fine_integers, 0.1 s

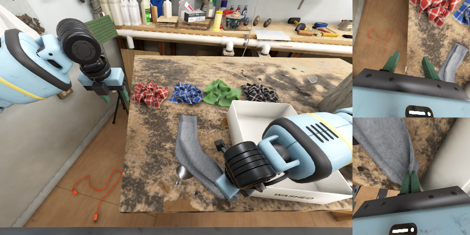R 319 -175 25, 12 -17 -98, 55 -81 21, 3. L 556 212 180, 25 0 -97, 1 -100 0, 59. Base. Head 0 47. Camera 184 0 482, 68 0 -73, 0 -100 0
31937,-17512,2496,28131,8647,929,282,55579,21201,18037,-31138,-111,-4022,5948,0,0,0,-5,8208

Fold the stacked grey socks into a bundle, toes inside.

31950,-17534,2496,28120,8650,928,2582,55580,21209,18028,-31139,-110,-4020,5948,-8,0,-1,-5,8233
